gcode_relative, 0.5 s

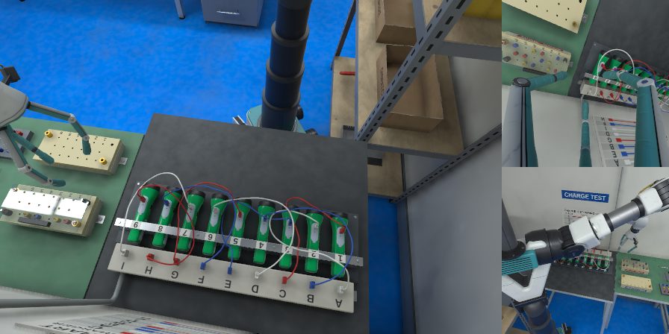R 272 -688 1048, 24 8 -97, 65 73 22, 81, tips 0 -47 200, 40 23 199, -40 23 200. Base. Camera 668 -429 1594, -39 16 -91, 40 92 0

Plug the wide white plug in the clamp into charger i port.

M2
